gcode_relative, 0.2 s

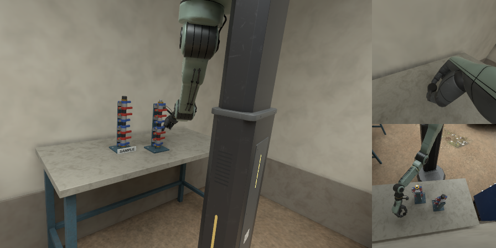R 660 -530 818, 43 25 -87, 50 -86 1, 13, tips 20 33 148, 21 78 150, 8 53 76, -14 51 67. Base. Camera -320 626 1205, 54 -81 -21, -82 -57 9

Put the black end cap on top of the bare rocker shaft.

G91 G1 X-0.1 Y-0.1 Z20.7 A0.0 B0.0 C0.0 S0.0
